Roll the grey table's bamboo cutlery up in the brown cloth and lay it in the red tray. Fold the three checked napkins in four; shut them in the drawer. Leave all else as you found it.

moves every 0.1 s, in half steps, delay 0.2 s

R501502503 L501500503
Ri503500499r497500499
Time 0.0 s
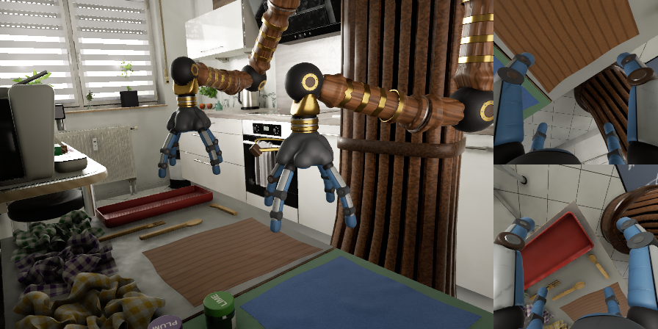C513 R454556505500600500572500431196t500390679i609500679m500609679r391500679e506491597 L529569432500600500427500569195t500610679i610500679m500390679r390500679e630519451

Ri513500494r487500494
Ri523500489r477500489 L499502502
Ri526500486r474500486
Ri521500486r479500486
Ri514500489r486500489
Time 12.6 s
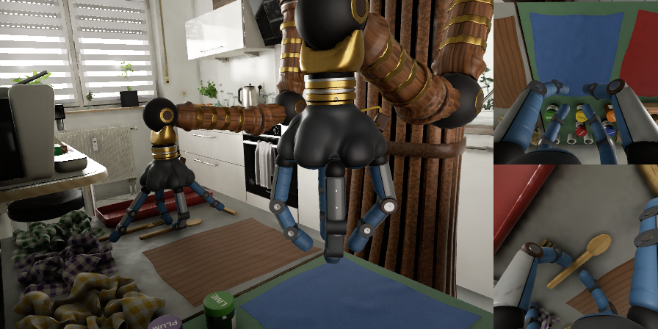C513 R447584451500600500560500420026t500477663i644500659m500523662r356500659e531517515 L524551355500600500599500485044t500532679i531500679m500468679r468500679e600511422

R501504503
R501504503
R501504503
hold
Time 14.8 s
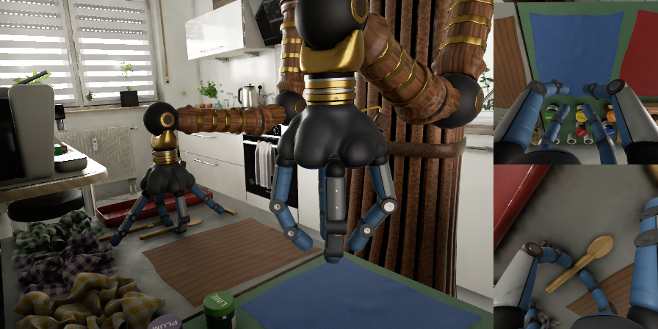C513 R447586450500600500560500420026t500477663i644500659m500523662r356500659e531517515 L524551355500600500599500485044t500532679i531500679m500468679r468500679e600511422

hold
Rt500505500i502500498m500496500r498500498
hold
Rt500504500m500496500
Rt500504501m500496501
Rt500504501m500496501
Rt500504501m500496501
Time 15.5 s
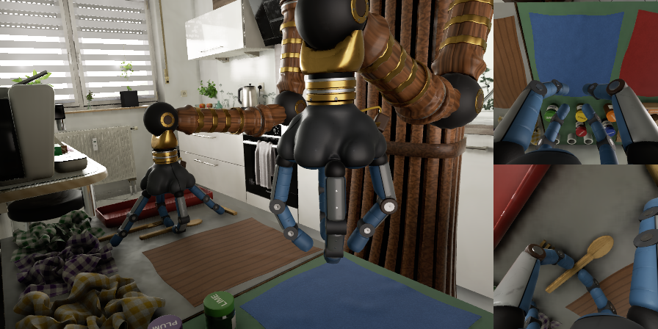C513 R447586450500600500560500420017t500483662i644500660m500518662r356500660e531517515 L524551355500600500599500485044t500532679i531500679m500468679r468500679e600511422

Rt500500499m500499500
Rt500501498i501500499m500497497r499500499
Rt500503497i497500503m500495496r503500503
R499502504t500503498i494500505m500496497r506500505
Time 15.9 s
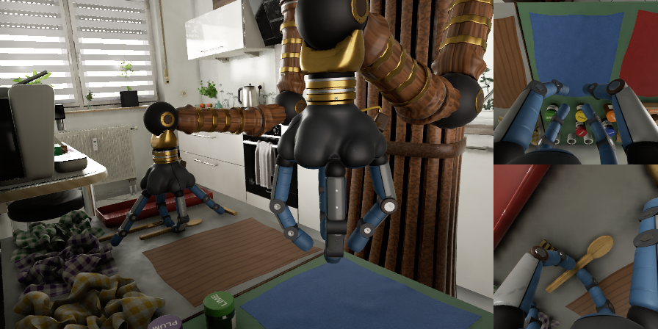C513 R447586450500600500560500420011t500485663i643500660m500516663r357500660e531517515 L524551355500600500599500485044t500532679i531500679m500468679r468500679e600511422

Ri493500506r507500506
R501502503i493500505r507500505
R501504503r507500505
hold
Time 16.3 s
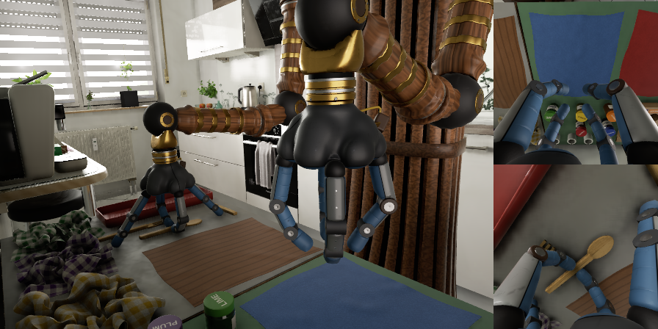C513 R447586450500600500560500420010t500486662i639500663m500515662r360500663e531517515 L524551355500600500599500485044t500532679i531500679m500468679r468500679e600511422

Ri496500503
hold
hold
R501498503
R500492504
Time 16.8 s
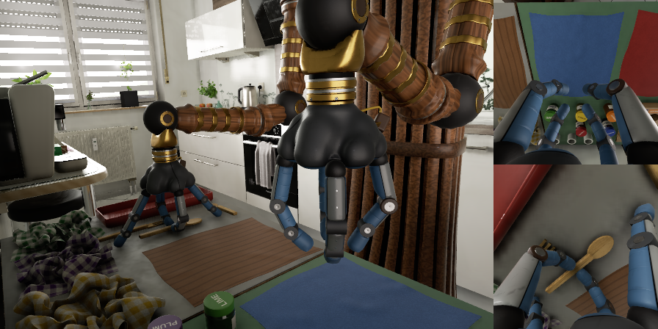C513 R447585450500600500560500420010t500486662i635500667m500515662r366500667e531517514 L524551355500600500599500485044t500532679i531500679m500468679r468500679e600511422

R500490504
R501486503
R501484503
R501484503
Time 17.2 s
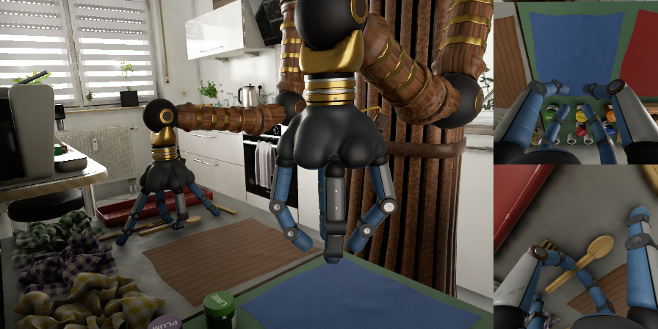C513 R447583450500600500560500420010t500486662i630500671m500515662r371500671e531517515 L524551355500600500599500485044t500532679i531500679m500468679r468500679e600511422

R501484503
R499484502
R499490502
hold
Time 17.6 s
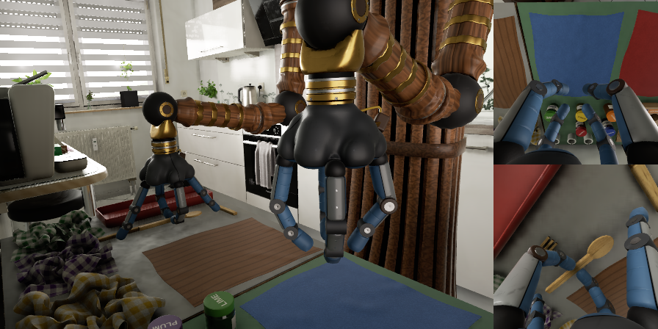C513 R447579450500600500560500420010t500486662i629500671m500515662r372500672e531517515 L524551355500600500599500485044t500532679i531500679m500468679r468500679e600511422

hold
R503500499500504500500
R504498495500510500500
R506494490500514500500
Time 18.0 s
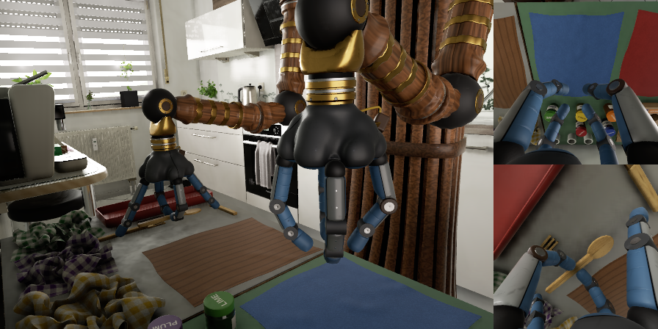C513 R447578450500600500559500419010t500486662i629500671m500515662r372500672e531517514 L524551355500600500599500485044t500532679i531500679m500468679r468500679e600511422

R508492484500518500500
R510490480498522499500
R510490480498526499500
R511490478500526500500
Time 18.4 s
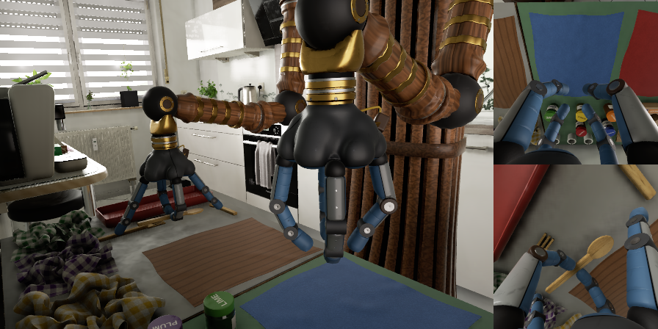C513 R449576447500600500549500413010t500486662i629500671m500515662r372500672e531517512 L524551355500600500599500485044t500532679i531500679m500468679r468500679e600511422

R511490477500526500500
R511492477500526500500
R511494478500526500500
R511496477500526500500
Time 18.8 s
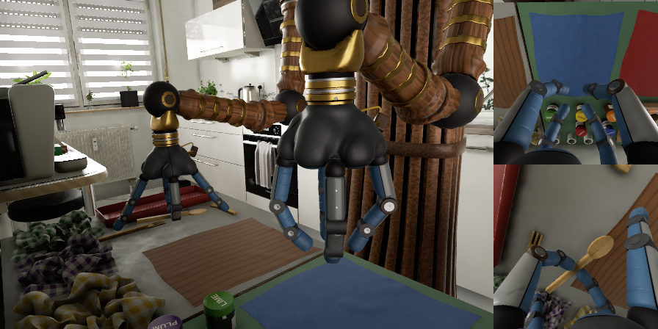C513 R451574442500600500532500405010t500486662i629500671m500515662r372500672e531516510 L524551355500600500599500485044t500532679i531500679m500468679r468500679e600511422

R511496477498526499500
R511498477498526499500
R511500477500526500500
R512500475500526500500
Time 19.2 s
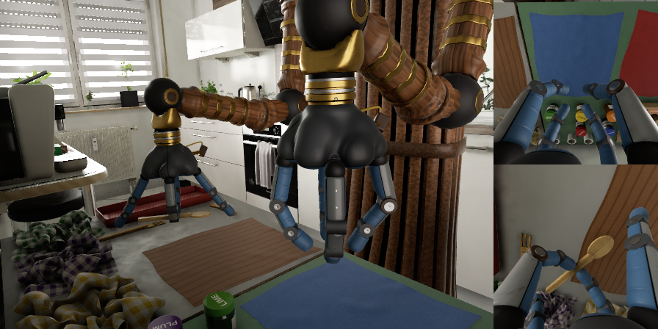C513 R453573436500600500512500401010t500486662i629500671m500515662r372500672e531516507 L524551355500600500599500485044t500532679i531500679m500468679r468500679e600511422

R513500473500526500500
R513502473500526500500
R514502471498526499500
R514502469498526499500
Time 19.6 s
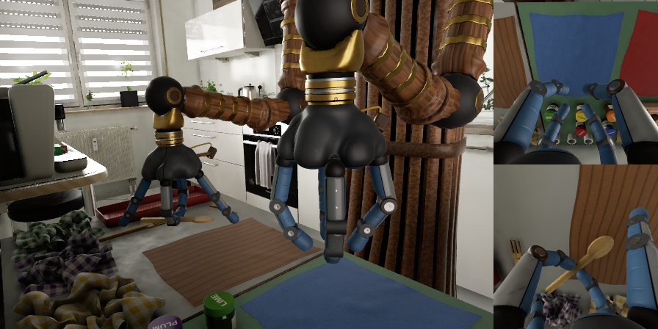C513 R456572430500600500491500400010t500486662i629500671m500515662r372500672e532515503 L524551355500600500599500485044t500532679i531500679m500468679r468500679e600511422

R514504469500526500500e505486455
R517504468500526500500
R517502468500526500500
R514504471500528500500
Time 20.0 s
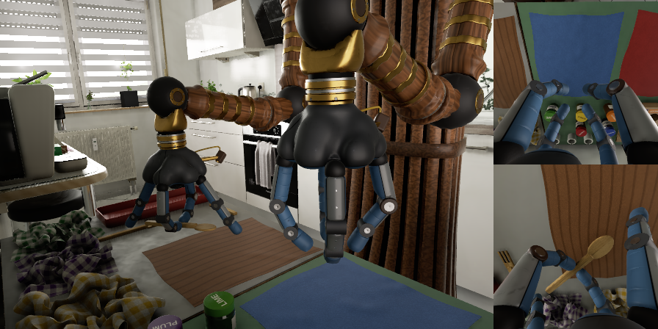C513 R459573422500600500471500404010t500486662i629500671m500515662r372500672e533513498 L524551355500600500599500485044t500532679i531500679m500468679r468500679e600511422

R514506471497528501500
R514506471497526501500
R512506475500526500500
R511506477500526500500
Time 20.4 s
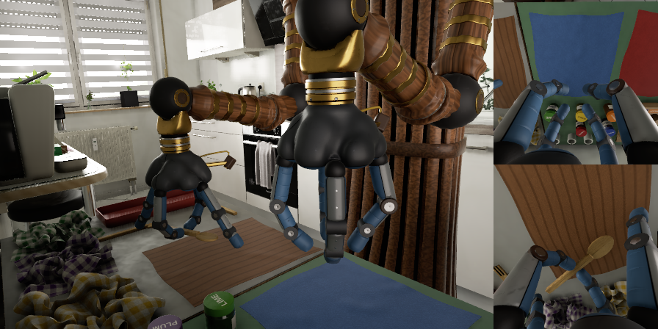C513 R462574415500600500451500413010t500486662i629500671m500515662r372500672e534512493 L524551355500600500599500485044t500532679i531500679m500468679r468500679e600511422

R511508478498526499500
R509510482498526499500
R508508486500526500500
R504508489500524500500
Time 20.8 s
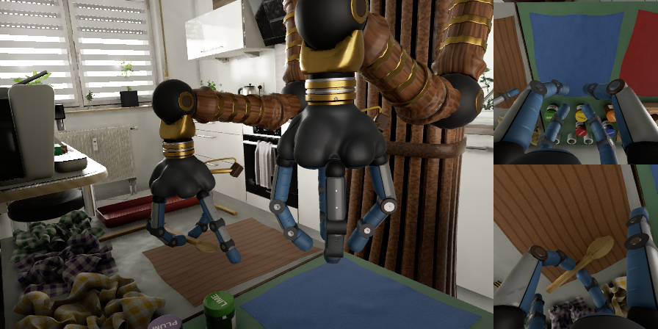C513 R465576408500600500432500427010t500486662i629500671m500515662r372500672e535510488 L524551355500600500599500485044t500532679i531500679m500468679r468500679e600511422

R503514493500522500500
R503524497500514500500
R503534499
R502532501
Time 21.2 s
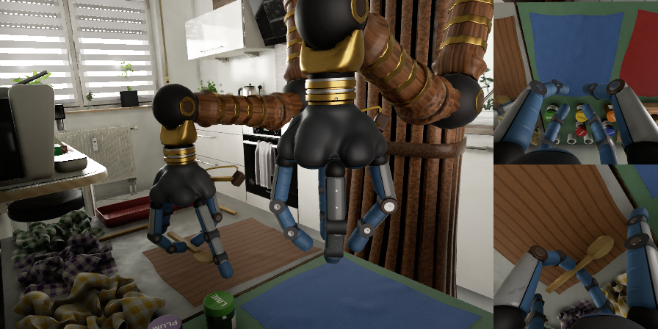C513 R466578405500600500421500439010t500486662i629500671m500515662r372500672e535509486 L524551355500600500599500485044t500532679i531500679m500468679r468500679e600511422

R501524503
R501512503
hold
hold
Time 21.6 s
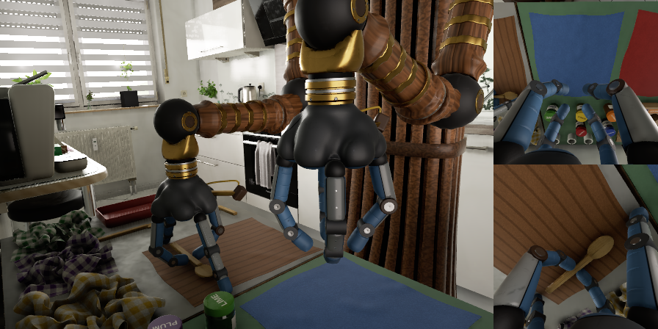C513 R466584405500600500420500440010t500486662i630500671m500515662r371500671e535509485 L524551355500600500599500485044t500532679i531500679m500468679r468500679e600511422

hold
R501500503
hold
hold
hold
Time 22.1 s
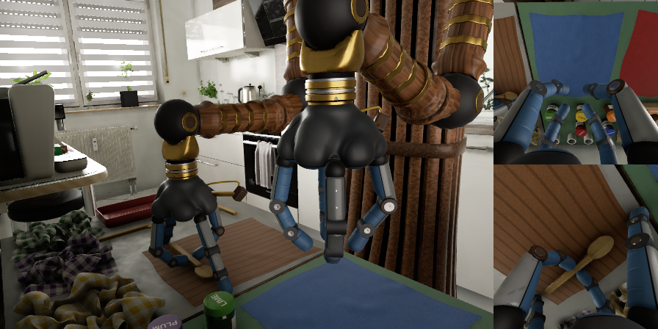C513 R466584404500600500420500440010t500486662i630500671m500515662r371500671e535509485 L524551355500600500599500485044t500532679i531500679m500468679r468500679e600511422

R501500503
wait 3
Rt500502499i503500498
Rt500499500i505500497m500499499r495500497
Rt500495500i511500492m500504500r489500492
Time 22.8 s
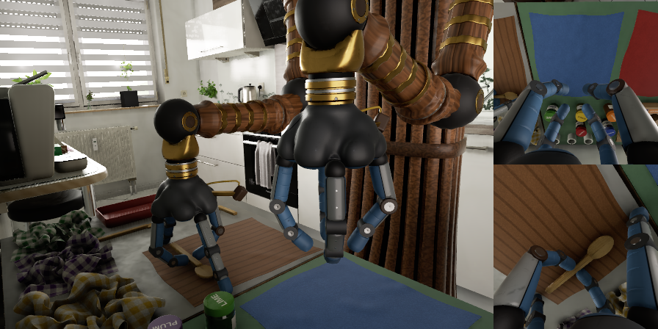C513 R466584404500600500420500440010t500486662i629500671m500515662r371500671e535509485 L524551355500600500599500485044t500532679i531500679m500468679r468500679e600511422

Rt500492501i515500488m500507501r485500488
Rt500493501m500507502r488500490
Rm500505501r491500493
R500500504t500499500r493500493
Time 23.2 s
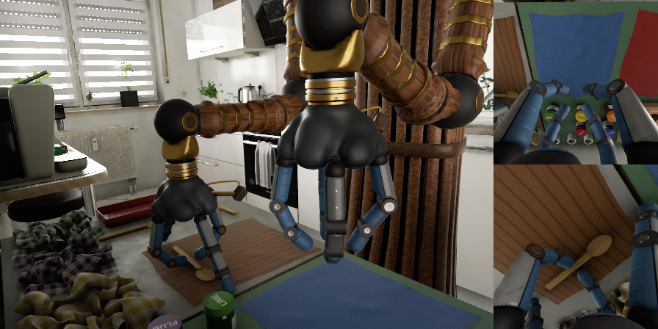C513 R466584404500600500420500440021t500479663i641500662m500520662r362500665e535509485 L524551355500600500599500485044t500532679i531500679m500468679r468500679e600511422

Rr495500496
Rr497500497
hold
Rr499500499
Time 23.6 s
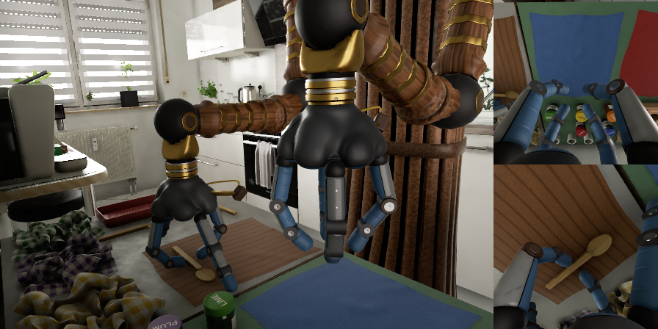C513 R466584404500600500420500440027t500477663i646500658m500523663r355500658e535509485 L524551355500600500599500485044t500532679i531500679m500468679r468500679e600511422

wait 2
R500492504
R500482506
R498470506
R497460507498502499500
R496464511498512499500
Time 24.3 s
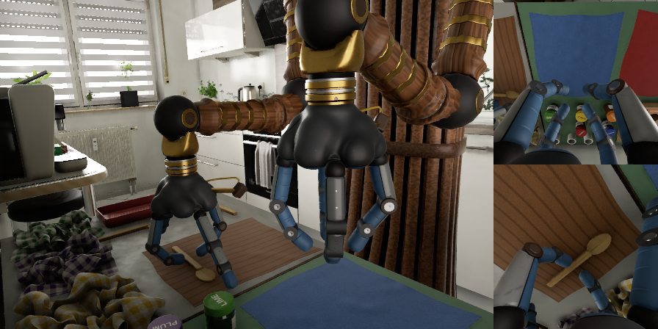C513 R466582405500600500420500440027t500477663i646500658m500523663r354500657e535509486 L524551355500600500599500485044t500532679i531500679m500468679r468500679e600511422

R492472514500522500500
R486476520500526500500
R481478527500528500500
R476482534500528500500
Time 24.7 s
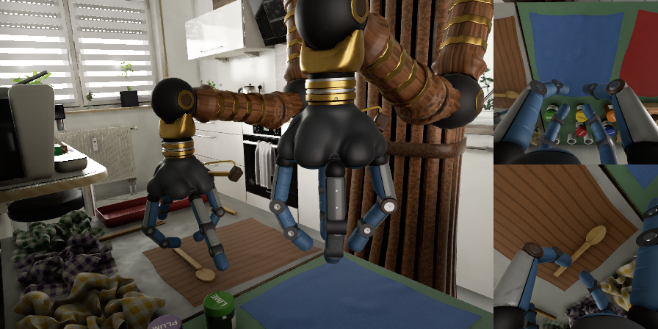C513 R465574406500600499415499448027t500477663i646500658m500523663r354500657e536509486 L524551355500600500599500485044t500532679i531500679m500468679r468500679e600511422

R472484538500528500500
R469486541502530501500
R468488543502530501500
R468490543501528498500
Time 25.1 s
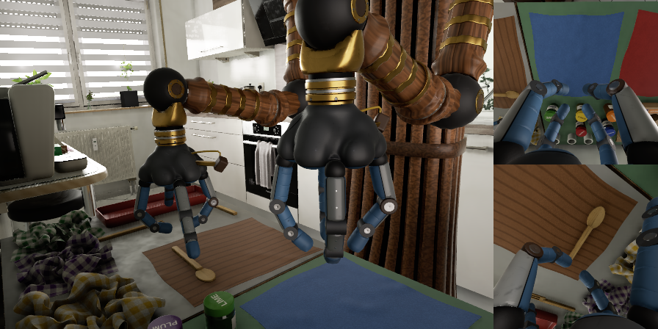C513 R460569413500600499406499467027t500477663i646500658m500523663r354500657e535510488 L524551355500600500599500485044t500532679i531500679m500468679r468500679e600511422

R465492544500528500500
R464494542500528500500
R467496539500528500500e491488475
R469498535500528500500
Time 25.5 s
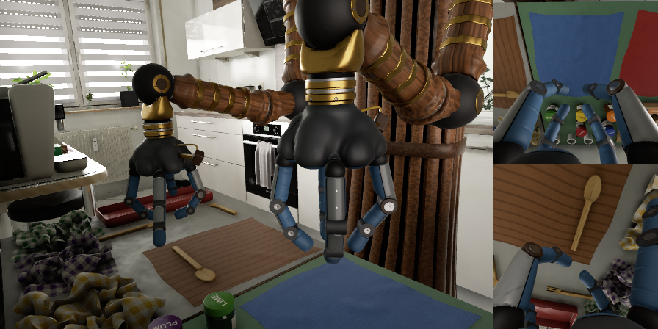C513 R452566422499600500401499490027t500477663i646500658m500523663r354500657e533510489 L524551355500600500599500485044t500532679i531500679m500468679r468500679e600511422

R472500532500528500500
R472502532500530500500
R472502532500530500500
R473502530500528500500
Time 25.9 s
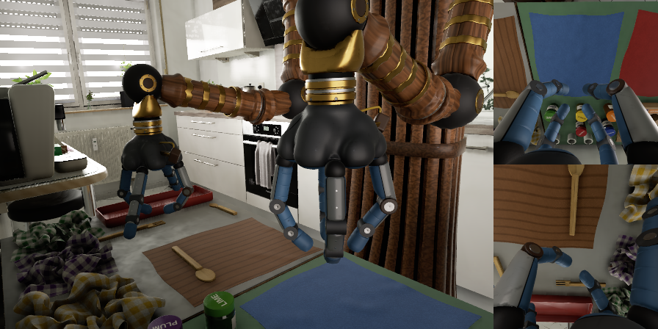C513 R444566430500600500401500515027t500477663i646500658m500523663r354500657e531509487 L524551355500600500599500485044t500532679i531500679m500468679r468500679e600511422

R473502530499528502500
R473502530501528503500
R472504532502528501500
R473506530500528500500
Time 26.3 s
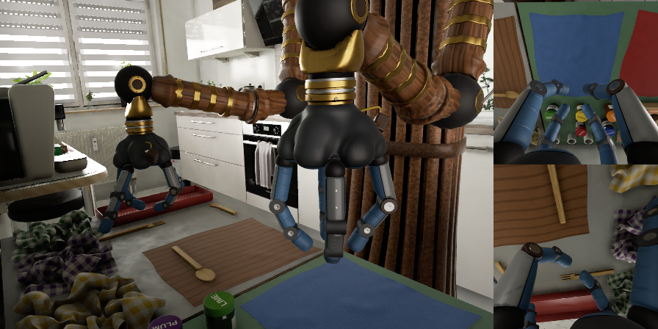C513 R437566436500600500407500537027t500477663i646500658m500523663r354500657e530508486 L524551355500600500599500485044t500532679i531500679m500468679r468500679e600511422

R473506530500528500500
R473506530500528500500
R474508528500528500500
R474510528499528502500
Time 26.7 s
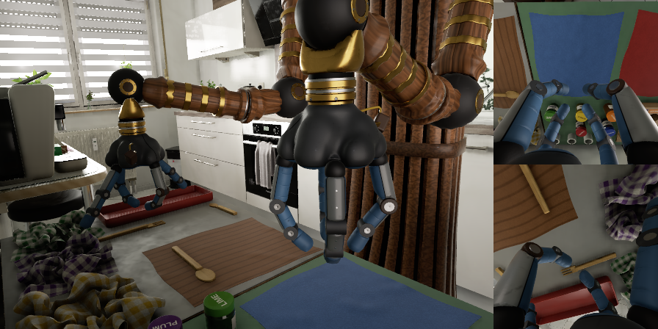C513 R432567442500600500416500554027t500477663i646500658m500523663r354500657e528508485 L524551355500600500599500485044t500532679i531500679m500468679r468500679e600511422

R474512528499528502500
R477512525500526500500
R480510522500522500500
R486508518500516500500
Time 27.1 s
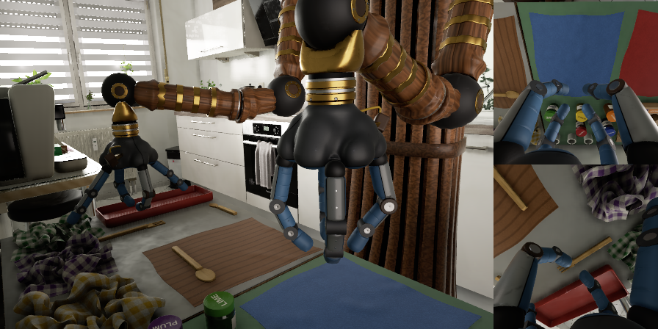C513 R426569448500600500430500571027t500477663i646500658m500523663r354500657e525506483 L524551355500600500599500485044t500532679i531500679m500468679r468500679e600511422

R491508512500510500500
R497504507499506502500
R500502504
hold
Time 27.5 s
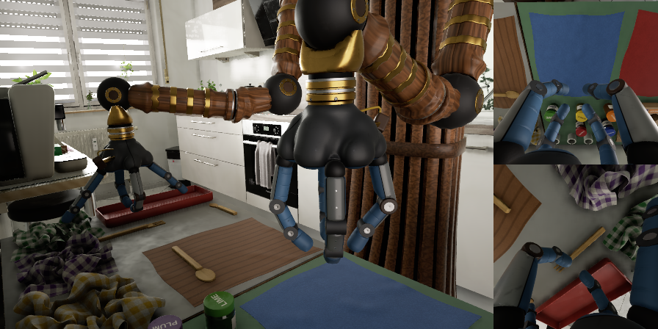C513 R422571451500600500440500580027t500477663i646500658m500523663r354500657e523505482 L524551355500600500599500485044t500532679i531500679m500468679r468500679e600511422

hold
R500504504502500501500t500501499m500499499
R501508503504500501500t500503498i497500502m500496497r505500504
R501514503506500502500t500501500i500500499m500499500r500500501
